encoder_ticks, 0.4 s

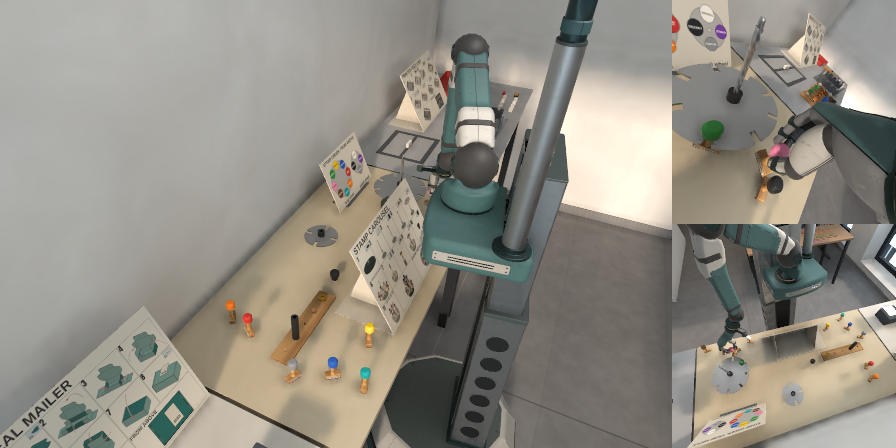R joints 76 50 130 -38 11, 190 -420 128, 12 1 -99, 10 -100 0, 20, tips 16 29 124, 24 63 125, 6 66 125. Torso joints 796. Base. Camera 59 1140 1139, 24 -76 -61, -95 -31 1
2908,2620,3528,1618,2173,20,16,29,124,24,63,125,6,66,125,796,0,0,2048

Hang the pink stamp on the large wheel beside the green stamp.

2879,2646,3506,1595,2129,4,16,36,122,23,59,124,6,61,123,796,0,0,2048
